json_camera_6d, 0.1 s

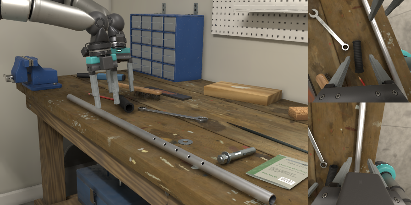R -137 -1 1084, 11 98 18, -82 20 -54, 50. L -110 -45 1237, 11 99 -11, -94 7 -33, 60. Camera 332, 1 -97 -25
{"right": {"position": [-0.137, -0.001, 1.084], "rotation": [0.562, 0.087, -0.822, -0.819, 0.197, -0.539], "gripper": 0.050}, "left": {"position": [-0.110, -0.045, 1.237], "rotation": [0.314, -0.138, -0.939, -0.943, 0.071, -0.326], "gripper": 0.060}}

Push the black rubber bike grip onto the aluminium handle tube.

{"right": {"position": [-0.138, 0.005, 1.086], "rotation": [0.563, 0.086, -0.822, -0.818, 0.200, -0.540], "gripper": 0.050}, "left": {"position": [-0.110, -0.040, 1.238], "rotation": [0.310, -0.138, -0.941, -0.944, 0.073, -0.322], "gripper": 0.060}}
